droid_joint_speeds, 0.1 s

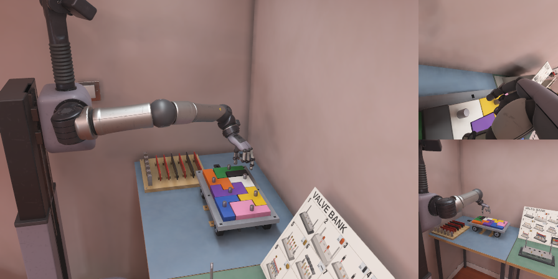R joints 99 9 59 54 -105 -83 102, 647 -117 147, -4 -10 -99, 57 -82 6, 39, tips 13 4 105, 13 75 105, 5 36 63, -8 34 55. Torso joints 813. Base. Camera 232 -1395 873, 20 88 -42, 98 -22 1

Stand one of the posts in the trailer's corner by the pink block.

[0.32, 0.41, 0.00, 1.43, -0.21, -0.05, 0.41, 0.72, 0.000, 0.050, 0.000, 0.001, -0.052, 0.000, 0.000, 0.000, 0.000, 0.000, 0.000, 0.000, -0.009, 0.000, 0.000, 0.00]
